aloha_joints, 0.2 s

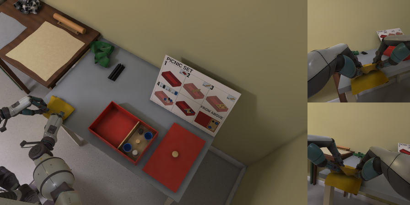R joints 45 58 -93 120 -54 -50 133, 492 -100 49, 47 47 -74, 84 1 54, 0, tips 22 48 154, 30 64 155, 7 60 153. L joints 41 46 -88 119 -47 -55 120, 488 -11 51, 46 -48 -75, -85 1 -53, 0, tips 21 -47 154, 32 -63 155, 5 -59 154. Torso joints 553. Base. Camera 328 -809 1287, 38 23 -90, 55 -84 1
[0.720, 0.796, -1.544, 2.081, -0.814, -0.953, 2.091, 0.00, 0.021, -0.047, 0.154, 0.032, -0.063, 0.155, 0.005, -0.059, 0.154, 0.784, 1.009, -1.619, 2.095, -0.939, -0.866, 2.313, 0.00, 0.022, 0.048, 0.154, 0.030, 0.064, 0.155, 0.007, 0.060, 0.153, 0.553, 0.000, 0.000, 0.000]

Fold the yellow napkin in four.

[0.658, 0.791, -1.560, 2.044, -0.993, -0.974, 2.167, 0.00, 0.025, -0.081, 0.140, 0.028, -0.041, 0.146, 0.007, -0.050, 0.149, 0.714, 0.989, -1.632, 2.062, -1.106, -0.927, 2.379, 0.00, 0.025, 0.080, 0.140, 0.028, 0.041, 0.145, 0.007, 0.053, 0.149, 0.554, 0.000, 0.000, 0.000]
